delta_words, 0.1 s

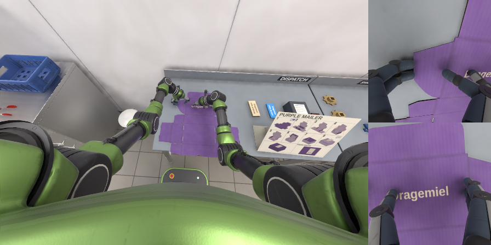R 148 811 555, 6 92 38, 100 -3 -8, 126, tips 0 -76 145, 12 74 147, -12 76 146. L -22 823 578, 15 99 0, 99 -15 -6, 48, tips 0 31 130, 12 -34 132, -12 -34 132. Base. Camera 829, 0 90 44, 100 0 0

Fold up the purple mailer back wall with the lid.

R down 8 tipaway 0 close 8t500502501i500500500m500488504 L right 3 up 1 near 1 tipnear 1 tipright 2 close 15t500499499i500507499m500507500 B500500500
